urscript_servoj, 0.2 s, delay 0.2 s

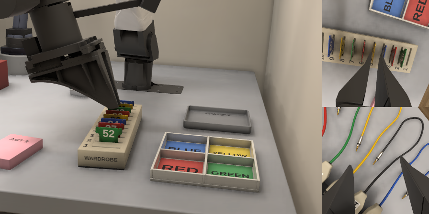R joints -31 -27 141 43 62 96, 319 -318 854, 53 23 -81, 76 -56 34, 75. L joints 11 18 101 65 108 -74, 393 330 813, 0 32 -95, 100 7 3, 13. Camera 949 472 984, -95 -13 -30, -15 99 4
servoj([-0.5455, -0.4703, 2.4628, 0.7551, 1.0792, 1.6703]) # right
rq_move(0) # right
servoj([0.1951, 0.3206, 1.7559, 1.1266, 1.8899, -1.2865]) # left
rq_move(210) # left

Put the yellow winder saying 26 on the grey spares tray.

servoj([0.1951, 0.3873, 1.7558, 1.1251, 1.8984, -1.2865]) # left
